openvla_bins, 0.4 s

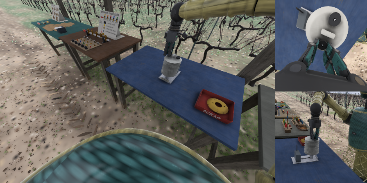R 228 -290 685, 0 65 76, -56 63 -54, 25. Base. Camera 557, 0 -65 -76

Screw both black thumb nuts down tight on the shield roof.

128 128 128 127 129 130 81 128 128 128
